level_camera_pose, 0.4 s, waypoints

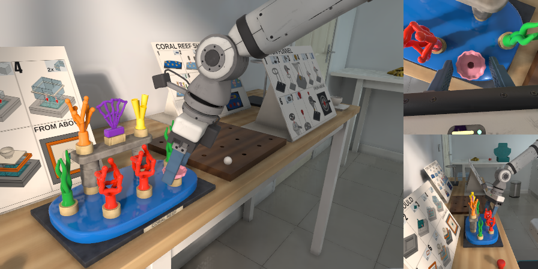R -41 251 497, -34 94 9, 27 0 96, 59. Base. Camera 1161, 1 34 94, 100 -4 0
R490563374466594509527500596059 B500500500

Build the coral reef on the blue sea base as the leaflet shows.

R497550377466594509526500597041
